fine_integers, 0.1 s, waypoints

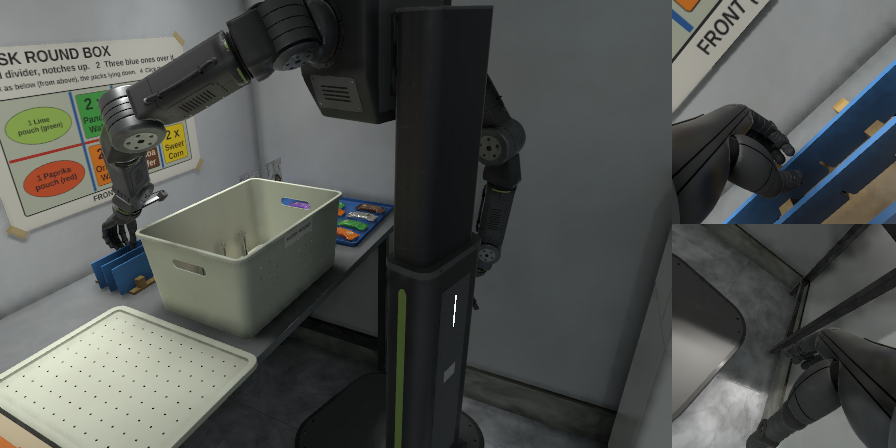R -39 -269 573, -21 0 -98, 98 0 -21, 81, tips 13 -10 103, 18 89 104, 3 90 105, -11 90 102, -24 88 86. L 577 365 803, 0 0 -100, -98 -21 0, 16, tips 13 -25 105, 18 -53 105, 3 -53 105, -11 -54 102, -23 -55 92. Base. Camera -558 743 1317, 64 -65 -41, -72 -69 -3
-3916,-26932,57255,-21110,-21078,2212,8060,1255,-1045,10326,1773,8906,10424,333,8967,10526,-1053,8998,10215,-2366,8789,8573,57736,36498,80287,24402,-19743,-15,1593,1266,-2477,10470,1755,-5346,10508,309,-5315,10477,-1075,-5444,10211,-2284,-5541,9215,0,0,0

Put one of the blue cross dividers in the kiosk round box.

-3930,-26929,57250,-21101,-21077,2185,8060,1252,-1034,10330,1776,8898,10428,330,8961,10529,-1056,8989,10218,-2368,8783,8577,57751,36502,79436,24395,-19715,79,1596,1260,-2462,10472,1753,-5350,10507,310,-5319,10474,-1077,-5448,10209,-2373,-5573,9212,2,60,7
